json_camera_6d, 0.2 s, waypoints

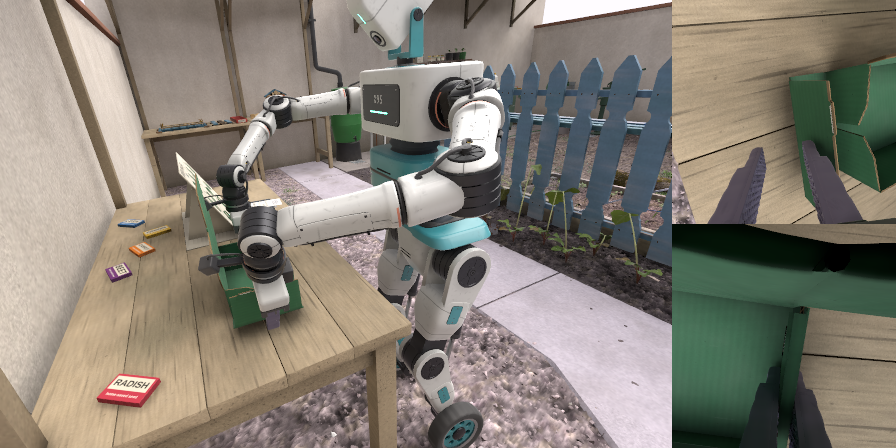R -263 107 1019, 7 91 41, -37 -35 86, 9. L -134 180 688, -10 65 75, -36 -73 58, 39. Base. Camera 510, -8 -91 -40
{"right": {"position": [-0.263, 0.107, 1.019], "rotation": [-0.927, 0.213, -0.310, -0.368, -0.354, 0.860], "gripper": 0.009}, "left": {"position": [-0.134, 0.180, 0.688], "rotation": [-0.926, 0.218, -0.308, -0.364, -0.729, 0.580], "gripper": 0.039}, "base": [0.000, 0.000, 0.000]}

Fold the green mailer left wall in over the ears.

{"right": {"position": [-0.261, 0.112, 1.018], "rotation": [-0.926, 0.217, -0.310, -0.370, -0.343, 0.863], "gripper": 0.006}, "left": {"position": [-0.144, 0.153, 0.700], "rotation": [-0.926, 0.220, -0.306, -0.366, -0.721, 0.588], "gripper": 0.052}, "base": [0.000, 0.000, 0.000]}
